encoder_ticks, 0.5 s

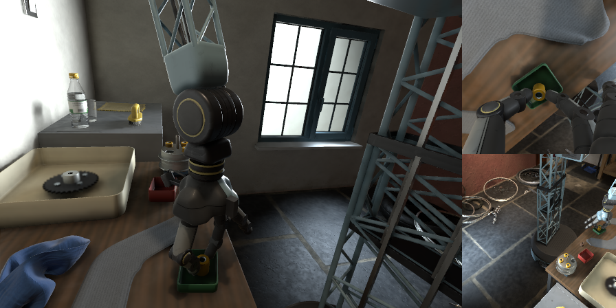R joints 33 78 12 120 34 -21 90, 443 -133 47, 0 1 -100, -89 -46 0, 23, tips 0 -24 176, 30 119 162, 0 22 178, -30 119 162. Torso joints 867. Base. Camera 589 202 400, -46 -82 -35, -88 46 8
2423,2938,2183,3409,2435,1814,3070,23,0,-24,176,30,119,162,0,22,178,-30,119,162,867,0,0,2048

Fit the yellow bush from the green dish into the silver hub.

2466,2806,2176,3489,2488,1865,3089,8,0,-17,173,30,104,172,0,11,174,-30,103,172,867,0,0,2048
